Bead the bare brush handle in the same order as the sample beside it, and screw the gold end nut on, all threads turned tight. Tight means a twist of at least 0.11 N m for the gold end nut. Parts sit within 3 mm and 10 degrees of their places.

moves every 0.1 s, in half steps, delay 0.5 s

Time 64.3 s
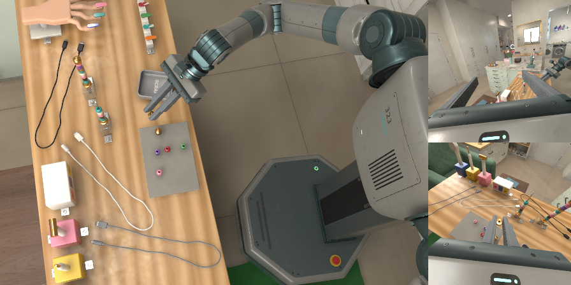C570 R476779366441570460444500583017e565773445 L491707241430507571571500570128e603756178

R413492513499506502500
R437500510
hold
R486500504
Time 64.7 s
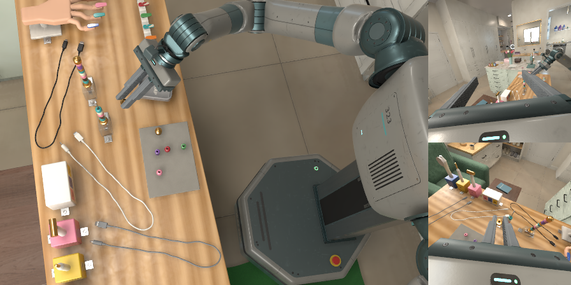C570 R458766369439570463449500586017e551766440 L491707240430507571571500570128e603756178

R497498501
hold
hold
R504512501
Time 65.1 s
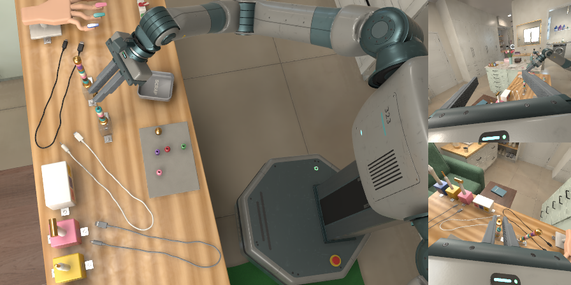C570 R443765371437569465451500587017e545763436 L491707240430507571571500570128e603756178

R504522501
R506534502
R505538504
R504538501
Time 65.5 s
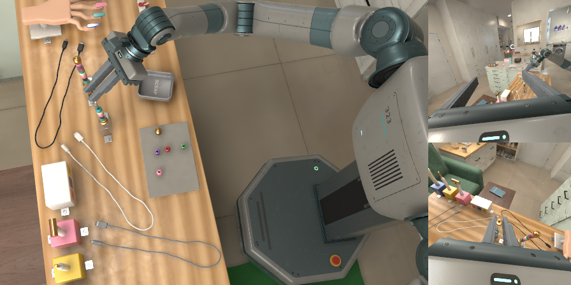C570 R442765371437569465451500587017e545763436 L491707240430507571571500570128e603756178

R503536503
R502538501
R502546501
R502552501
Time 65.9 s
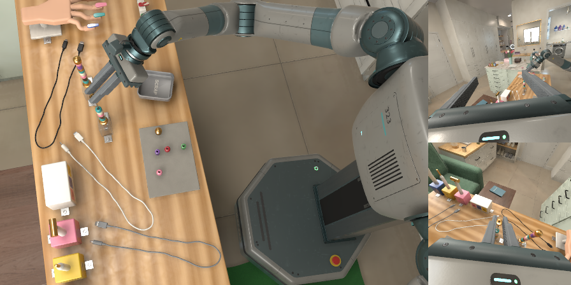C570 R443771371437569465451500587017e547765436 L491707240430507571571500570128e603756178

R502554501
R503550503
R503538503500500500510
R503524503
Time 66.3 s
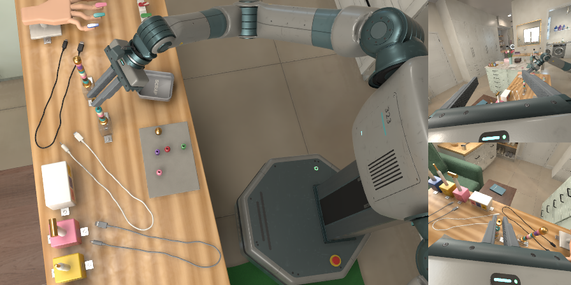C570 R443776371437569465451500587017e550767436 L491707240430507571571500570128e603756178

R502510501
hold
hold
hold
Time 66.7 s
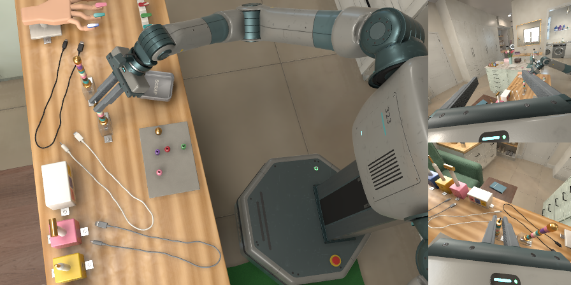C570 R443785371437569465451500587027e553771436 L491707241430507571571500570128e603756178

R511494506
R521490512e511504506
R544486521
R561488525500500500497
R576504513500496500500
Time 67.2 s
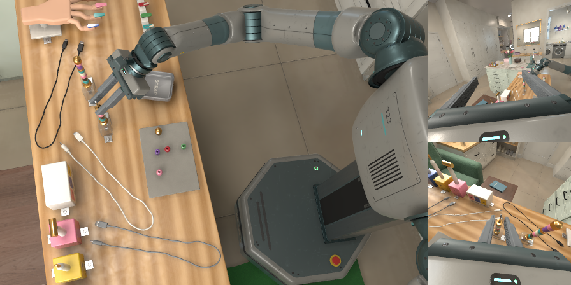C570 R443786371437569465451500587027e553771435 L491707240430507571571500570128e603756178

R582522496500492500500
R586546472499486502500
R587566456497482501500
R590578446497480501500
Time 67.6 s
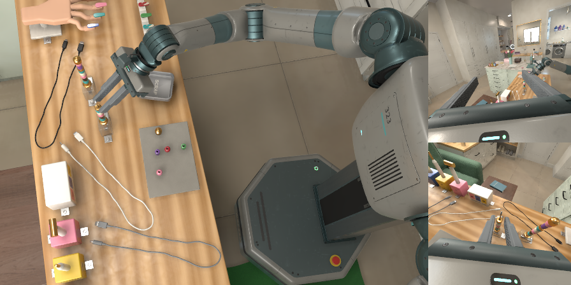C570 R449785374437569465451500587024e557772438 L491707240430507571571500570128e603756178

R589582442497478501500
R590582440497480501500
R589582442497480501500
R584578444497482501500
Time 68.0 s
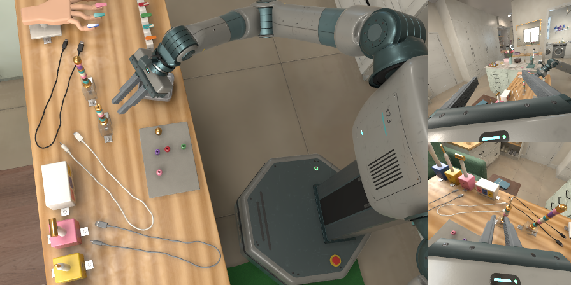C570 R461790371439569461446500584024e567776443 L491707241430507571571500570128e603756178

R576568452499484502500
R559552463499488502500
R543536474
R523518487
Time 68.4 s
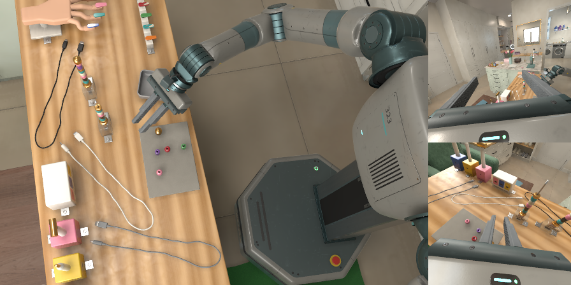C570 R477806360443568453436500577024e577782443 L491707241430507571571500570128e603756178

hold
hold
hold
R495508496
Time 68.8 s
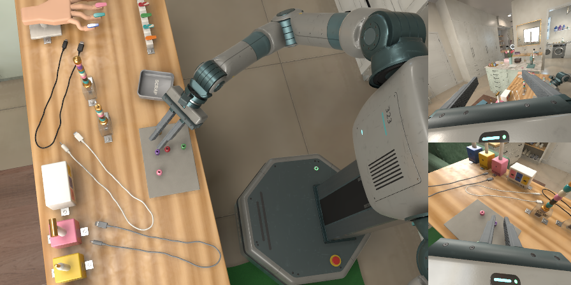C570 R485814354446567449432500573024e585786442 L491707240430507571571500570128e603756178

R491520490
R486532487
R486540485500498500500
R491538490
R495534496
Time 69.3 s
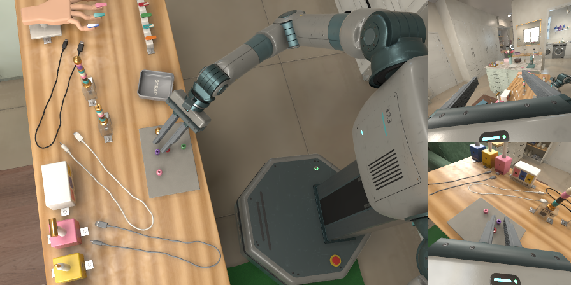C570 R486815353446567449431500573024e586786442 L491707240430507571571500570128e603756178

R500522500
hold
hold
R502500501500500500476
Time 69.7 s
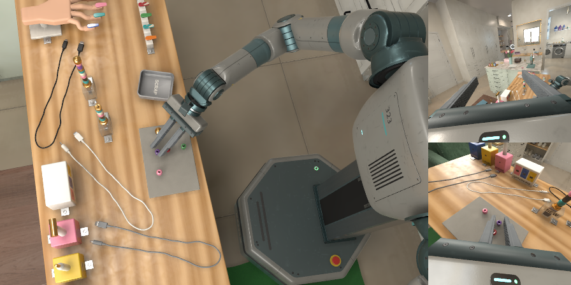C570 R484821351446567449431500572024e585788438 L491707240430507571571500570128e603756178

hold
hold
hold
hold
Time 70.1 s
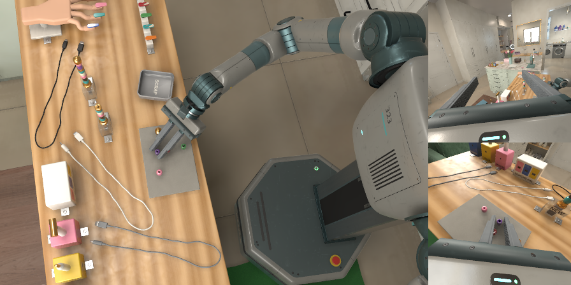C570 R483824350447567449431500572023e586788438 L491707240430507571571500570128e603756178

hold
R501486503500502500500
R499470502
R499438502500506500500
R495410503499508502500
R489384509500510500500
R478370514500510500500
R464364519500512500500
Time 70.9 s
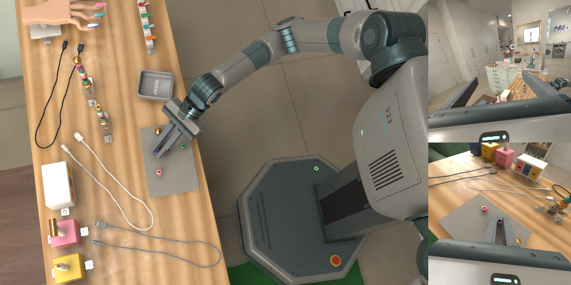C570 R483823350446567449431500572015e585788438 L491707240430507571571500570128e603756178

R454366524500512500500
R441370531500514500500
R433372534500514500500
R428376539500514500500
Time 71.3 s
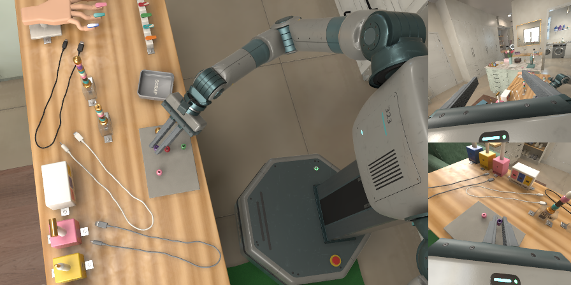C570 R482809351444567451434500575015e580786438 L491707240430507571571500570128e603756178

R423382539499514502500
R411396544499514502500
R401414549499514502500
R393440553500512500500
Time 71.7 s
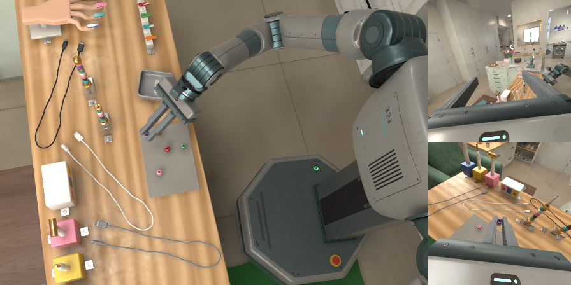C570 R473786356440567456440500580015e567780437 L491707240430507571571500570128e603756178

R398466552500512500500
R418486542
R443498531499506502500
R468500519499504502500
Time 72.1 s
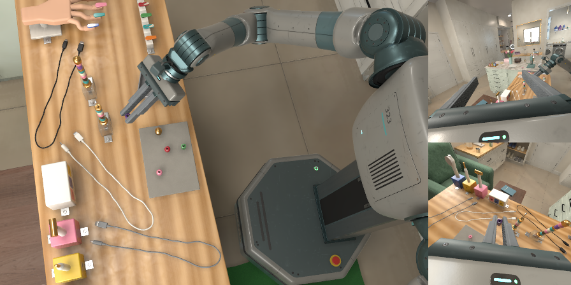C570 R461770361437567460446500584015e554771436 L491707240430507571571500570128e603756178

hold
hold
hold
hold
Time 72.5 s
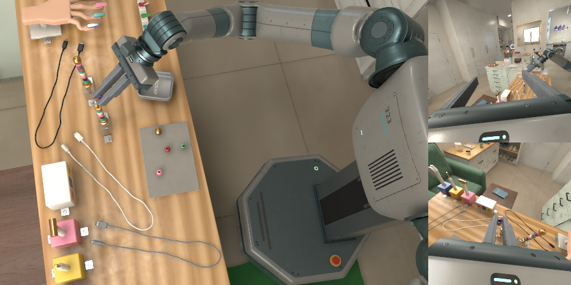C570 R445765370436567463451500587015e547765435 L491707240430507571571500570128e603756178

R502510501
R501520503
R501532503
R501536504
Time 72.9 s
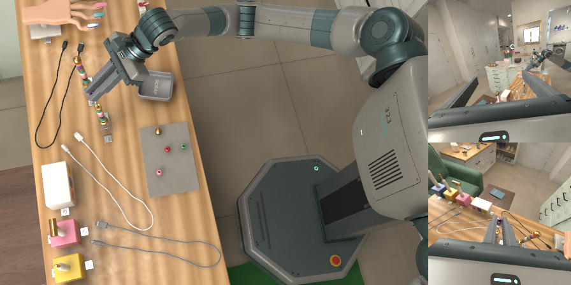C570 R443765371435567464452500588015e547765435 L491707240430507571571500570128e603756178

R503536503
R503534503
R502534501
R502538501
R502544501
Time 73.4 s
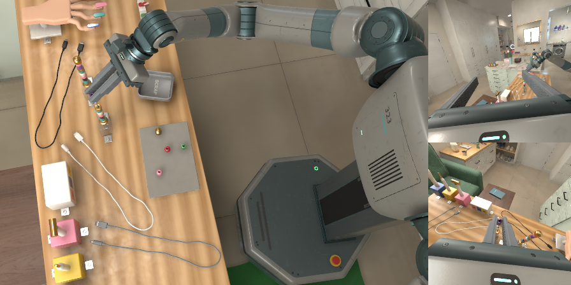C570 R442769371435567464452500588015e548767435 L491707240430507571571500570128e603756178

R502546501
R504542501
R504534501500500500510
R502520501
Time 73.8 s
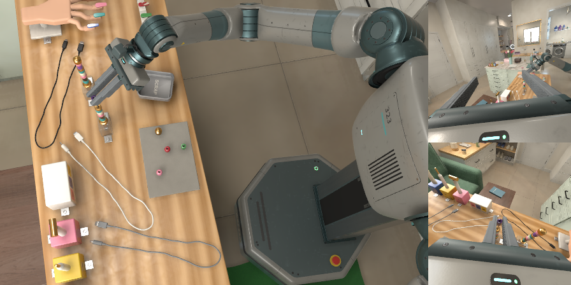C570 R442775371435567464452500588015e551769435 L491707240430507571571500570128e603756178

R502510501
hold
hold
hold
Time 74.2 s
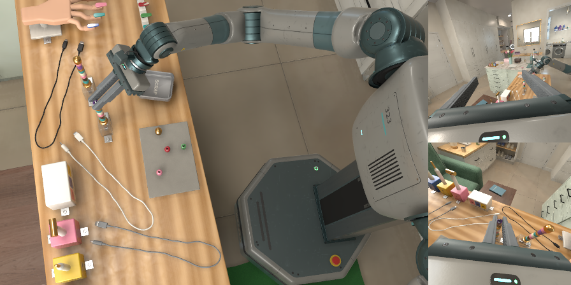C570 R443781371435567464452500588015e554772435 L491707240430507571571500570128e603756178

hold
R512494508
R523490512
R546486520
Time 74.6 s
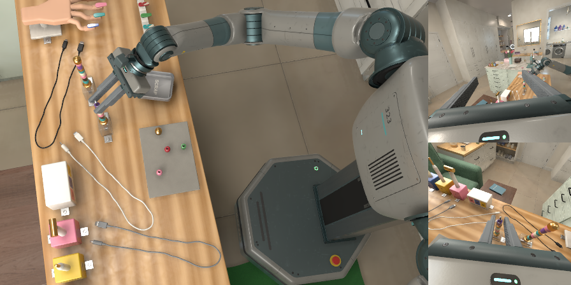C570 R443784371435567464452500588025e554772434 L491707240430507571571500570128e603756178

R562486521500500500503e538508532
R568494512500496500500e541512529
R563506496500492500500
R561526470500486500500
R565544446500482500500
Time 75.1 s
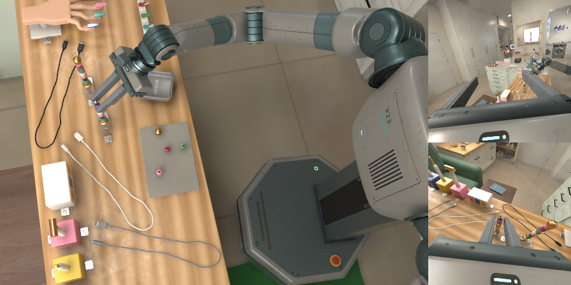C570 R445783372435567464452500588025e556773436 L491707240430507571571500570128e603756178

R576562426500478500500
R581570416499476502500
R585574413499474502500
R587576411500472500500
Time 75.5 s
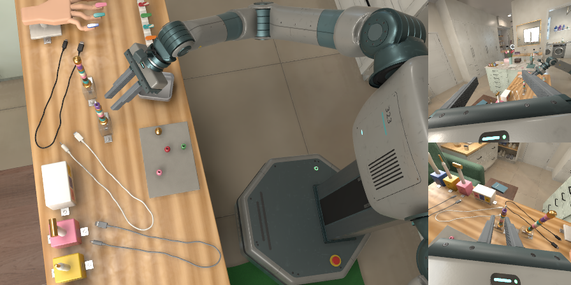C570 R455783372436567462449500586028e563775441 L491707241430507571571500570128e603756178

R586580413498472499500
R585580413498476499500
R579578421498478499500
R571572429500482500500
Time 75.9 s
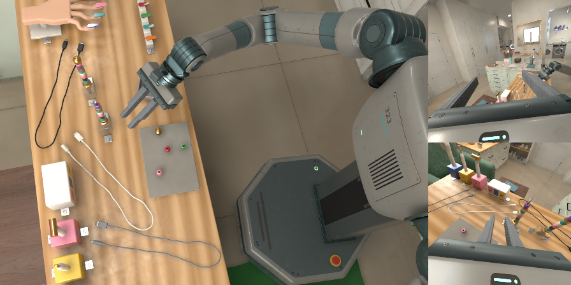C570 R467794360441566454439499579028e570780439 L491707240430507571571500570128e603756178

R556556447500484500500
R538540462
R524522481
R511508491500496500500
